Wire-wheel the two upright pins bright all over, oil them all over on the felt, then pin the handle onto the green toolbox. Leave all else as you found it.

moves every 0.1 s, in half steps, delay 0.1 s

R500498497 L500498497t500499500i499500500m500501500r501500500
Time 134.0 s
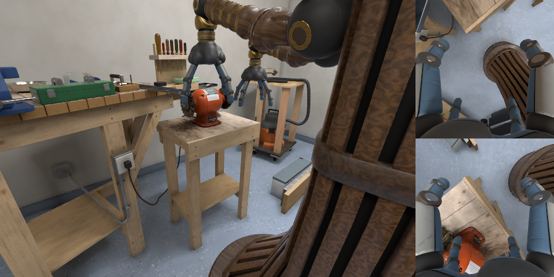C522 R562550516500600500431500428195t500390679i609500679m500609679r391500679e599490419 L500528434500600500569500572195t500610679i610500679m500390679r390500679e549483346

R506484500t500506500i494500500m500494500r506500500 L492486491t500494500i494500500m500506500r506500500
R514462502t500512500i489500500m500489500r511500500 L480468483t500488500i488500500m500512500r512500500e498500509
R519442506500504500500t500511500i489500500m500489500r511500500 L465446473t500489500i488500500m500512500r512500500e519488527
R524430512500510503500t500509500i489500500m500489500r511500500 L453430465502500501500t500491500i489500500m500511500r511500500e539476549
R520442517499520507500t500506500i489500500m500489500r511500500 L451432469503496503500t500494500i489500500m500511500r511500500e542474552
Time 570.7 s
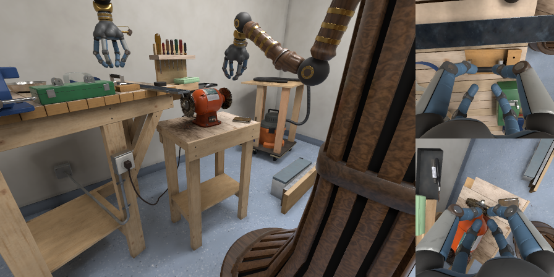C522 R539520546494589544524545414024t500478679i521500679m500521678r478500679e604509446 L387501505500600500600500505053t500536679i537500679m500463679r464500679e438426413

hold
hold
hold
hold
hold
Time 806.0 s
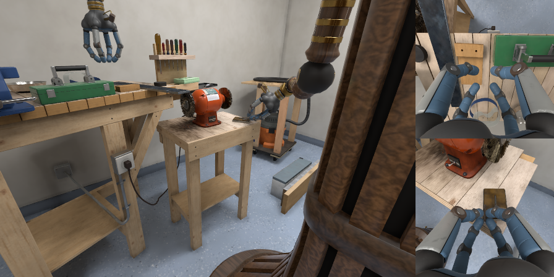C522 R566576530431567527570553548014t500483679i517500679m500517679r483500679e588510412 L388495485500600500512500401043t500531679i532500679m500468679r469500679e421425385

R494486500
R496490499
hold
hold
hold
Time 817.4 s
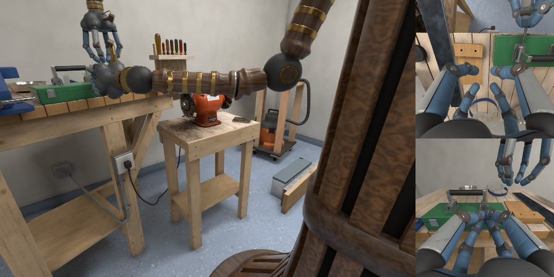C522 R397513443423504564547571553001t500491679i509500679m501511679r489499679e556506399 L388495484500600500512500401043t500531679i532500679m500468679r469500679e421425384

Rt502507496
Rt502507496
Rt502507496
Rt502507496
Rt502507496
R502498501t502507496
Rt502507496
R500496503t502507496
R499498504t502507496
R499498504t502507496
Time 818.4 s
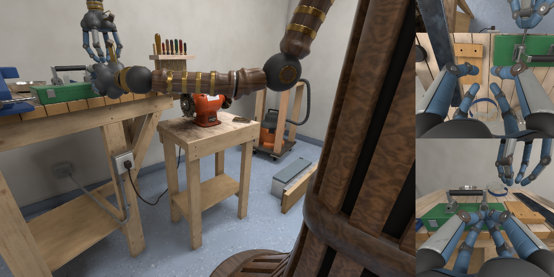C522 R396513444423504564547571553001t500491679i509500679m501511679r489499679e555506399 L388495484500600500512500401043t500531679i532500679m500468679r469500679e421425384

R500498503t502507496
Rt502507496
Rt502507496
Rt502507496
Rt502507496
Rt502507496
Rt502507496
Rt502507496
R500496500t502507496
R497496503t502507496
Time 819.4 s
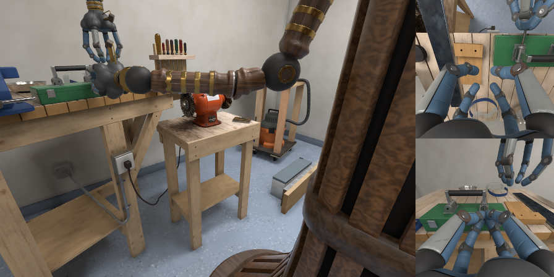C522 R396513444423504564547571553001t500491679i509500679m501511679r489499679e555506399 L388495484500600500512500401043t500531679i532500679m500468679r469500679e421425384

R495498506t502507496
R495498506t502507496
R495498506t502507496
R496498505t502507496
Rt502507496
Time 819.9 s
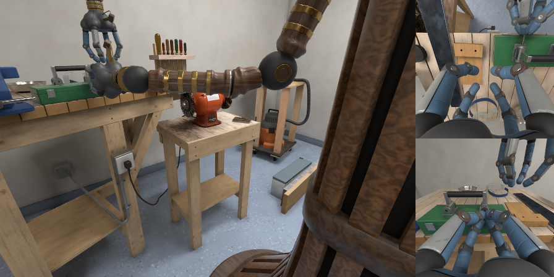C522 R393513446423504564547571553001t500491679i509500679m501511679r489499679e552505400 L388495484500600500512500401043t500531679i532500679m500468679r469500679e421425384

Rt502507496m498485492
Rt502507496
Rt502507496
Rt502507496
Rt502507496
Rt501504497i495501497m499492495r509500495
Rt500501500i499500500m500499500r501500500
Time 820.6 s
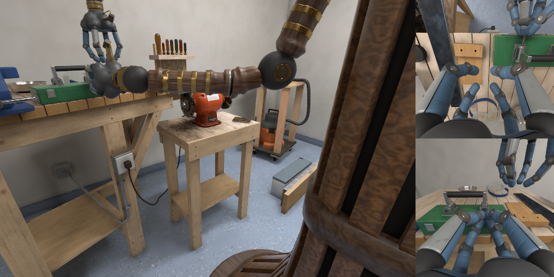C522 R393513446423504564547571553001t500491679i509500679m501511679r489499679e552505400 L388495484500600500512500401043t500531679i532500679m500468679r469500679e421425384

Rt500499500i501500500m500501500r499500500
Rt500499500i502500500m500502500r498500500
Rt500498499i502500499m500502499r498500499
Rt500497499i503500499m500502499r498500499
Rt500494500i506500500m499505500r495501500
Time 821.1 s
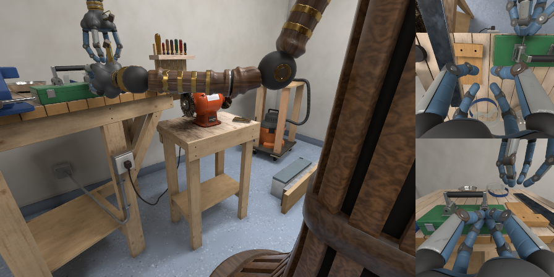C522 R393513446423504564547571553005t500488679i512500679m501513679r487499679e552505400 L388495484500600500512500401043t500531679i532500679m500468679r469500679e421425384

Rm499504500
hold
Rr499501500
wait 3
R507498498
R510498495
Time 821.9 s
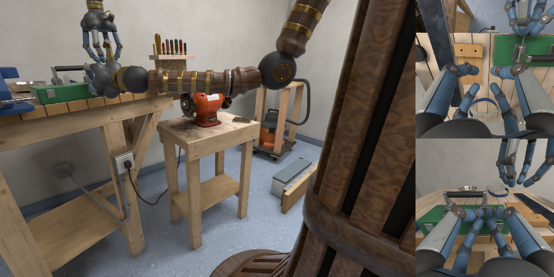C522 R393513446423504564547571553015t500483679i517500679m500518679r482500679e552505400 L388495484500600500512500401043t500531679i532500679m500468679r469500679e421425384

R512498492
R516498490
R518500489
R515498489
R511498493
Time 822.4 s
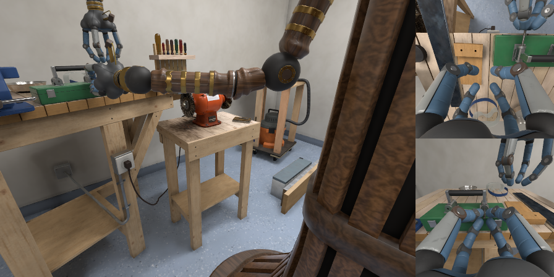C522 R396513444423504564547571553015t500483679i517500679m500518679r482500679e555506399 L388495484500600500512500401043t500531679i532500679m500468679r469500679e421425384

R508498496
hold
hold
hold
R506492500491498489500t500505500i495500500m500495500r505500500
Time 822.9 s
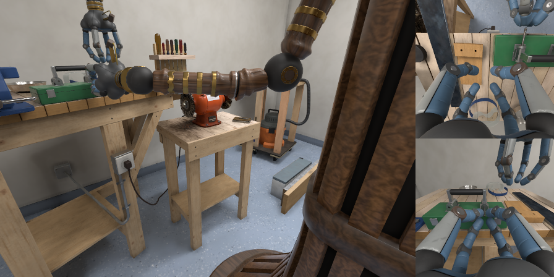C522 R397513443423504564547571553015t500483679i517500679m500518679r482500679e556506399 L388495484500600500512500401043t500531679i532500679m500468679r469500679e421425384

R508488499483496480500
R507490498487496484500t500505500i494500500m500495500
R503496500t500505500i494500500m500494500r505500500
R494498508t500505500i494500500m500495500r505500500e487496497
R487498512t500506500i493500499m500494500r506500500
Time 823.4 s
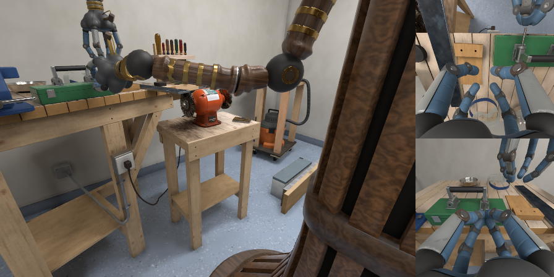C522 R398512443423517561554569548005t500488680i512500680m500513680r487500680e557507399 L388495484500600500512500401043t500531679i532500679m500468679r469500679e421425384

R486498514t500504499i495500498m500495499r505500499
R487496515t500507497i490500495m500491496r508500496
R487496512t500507496m500491495r508499495
R488496511i489500494m501491495
R492496509i490500495m502492496r507498496
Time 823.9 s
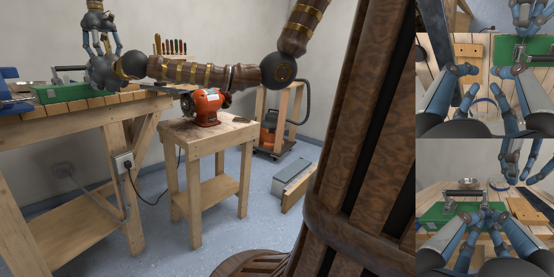C522 R393512446423517561554570548000t500490680i511501681m499510680r489501680e552505399 L388495484500600500512500401043t500531679i532500679m500468679r469500679e421425384

R496496505m502493496r507498496
Rm502493496r507498496
Rr507498496
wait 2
Ri491499495m502493496
Rt500506497m501493496
R502498501r506499496
R497498503
R495496506t500505496m501494496
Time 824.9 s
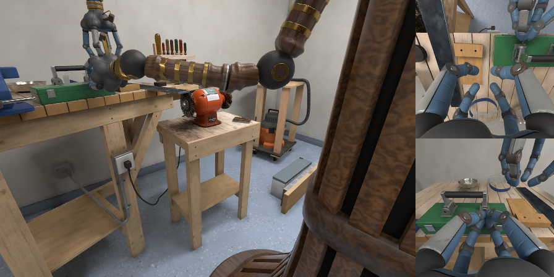C522 R392512447423517561554569548001t500490680i512501681m500511680r488500680e551504400 L388495484500600500512500401043t500531679i532500679m500468679r469500679e421425384

R494496508r505497497
R495498506i492499495m503495496
R499498504t500505497r505497497
hold
Rm502495497r504498497
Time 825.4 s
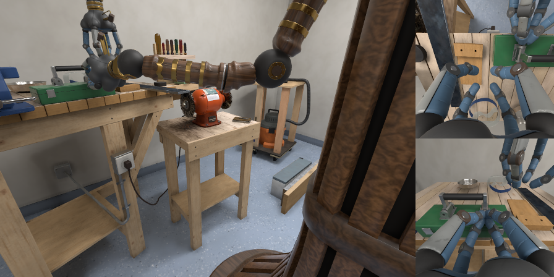C522 R390512449423517561554569548002t500490680i512500680m500511679r488500679e549504401 L388495484500600500512500401043t500531679i532500679m500468679r469500679e421425384

hold
Rt500505497
R502498501i492499496
R499500502
R497500503m501496497r504499498
Ri493499496
R499500504t500504497r503499498
hold
R499500504
hold
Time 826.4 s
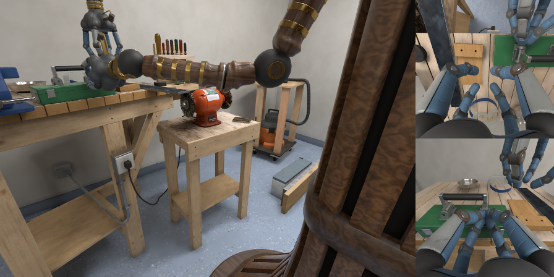C522 R389512449423517561554569548002t500489679i512500680m500511678r489500678e548503401 L388495484500600500512500401043t500531679i532500679m500468679r469500679e421425385

hold
R500496503497502497500r502500499
R502494501494502495500
R502494501494500492500t500504498
R503492500494500492500m500496498r503500498
R503494500497500495500t500501499i499499499m500502500r498500500
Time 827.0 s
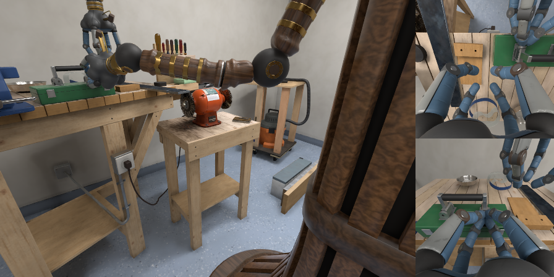C522 R389511450424524560557569545003t500489679i512500680m500511678r488500678e547503401 L388495484500600500512500401043t500531679i532500679m500468679r469500679e421425385

R502496501
Rr498500500
Rt500501499m501501500r498499500
Rr499499500
Rm501501500r500500501
Rt500499498i498499497m501501498r500500499
Ri497499497m500499498r501500498
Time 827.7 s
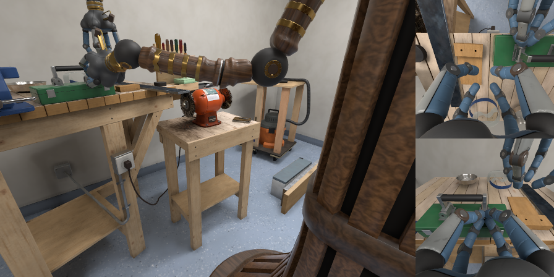C522 R389511450424526560558568544006t500488679i512500680m500514679r485500679e546503401 L388495484500600500512500401043t500531679i532500679m500468679r469500679e421425384

R502496501r502500498
Rt500498500i500500499m500499500r500500499
R503496500t500495501i506500500m500503501r497500501
R510496495t500493501i509500501m500505502r495500502
R515494489t500495501i507500501r496500502
